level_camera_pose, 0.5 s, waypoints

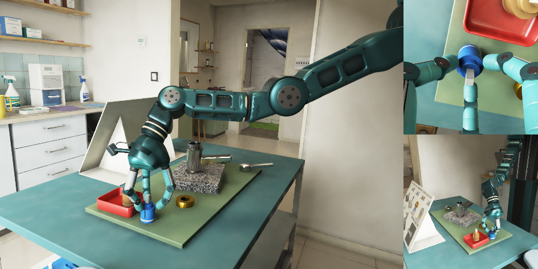R -115 310 619, 0 100 0, 67 0 75, 35, tips 0 -25 153, 22 13 152, -22 13 152. Camera 371, 1 22 97, 100 -4 0
R471578405500600500567500575035t500500500i500500500m500500500

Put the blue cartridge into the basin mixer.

R471578405500600500567500575024t500506500i496498500m504498500
